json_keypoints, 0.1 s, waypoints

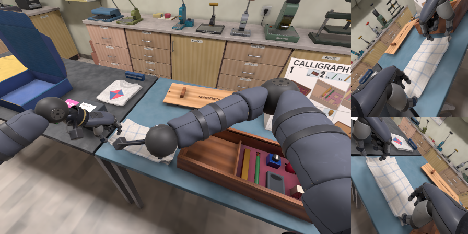R 435 -19 54, 0 0 -100, 99 -11 0, 23, tips 15 21 124, 15 73 125, 6 44 74, -10 40 66, -21 39 60. L 538 161 49, 2 1 -100, -51 86 0, 23, tips 15 -21 124, 15 -73 125, 6 -44 74, -10 -40 66, -21 -39 59. Base. Head -11 45. Camera 129 -15 524, 69 -14 -71, -19 -98 0
{"right": {"points": [435.8, -19.1, 174.4, 414.3, -17.0, 54.4, 456.6, -21.5, 54.3], "thumb": [14.7, 20.9, 124.2], "index": [15.1, 73.2, 125.4], "middle": [6.3, 43.7, 74.1], "ring": [-9.8, 40.4, 66.1], "little": [-21.4, 39.5, 59.8]}, "left": {"points": [535.7, 160.3, 168.5, 527.0, 179.3, 48.5, 548.7, 142.7, 48.6], "thumb": [14.7, -20.8, 124.3], "index": [15.3, -73.2, 125.3], "middle": [6.3, -43.6, 74.2], "ring": [-9.8, -40.5, 65.8], "little": [-21.2, -39.4, 59.4]}, "base": [0.0, 0.0, 0.000], "head": [-0.192, 0.787]}

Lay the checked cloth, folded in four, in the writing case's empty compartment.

{"right": {"points": [499.8, 3.7, 204.9, 477.6, -1.3, 85.0, 521.1, 7.3, 84.8], "thumb": [14.8, 19.7, 124.1], "index": [15.0, 74.6, 125.3], "middle": [6.3, 43.6, 74.1], "ring": [-9.8, 40.5, 66.2], "little": [-21.3, 39.5, 59.8]}, "left": {"points": [517.8, 128.0, 175.2, 521.1, 150.3, 55.3, 528.5, 106.4, 55.6], "thumb": [14.8, -19.5, 124.2], "index": [15.2, -74.6, 125.2], "middle": [6.2, -43.6, 74.2], "ring": [-9.9, -40.5, 66.0], "little": [-21.0, -39.4, 59.4]}, "head": [-0.190, 0.788]}
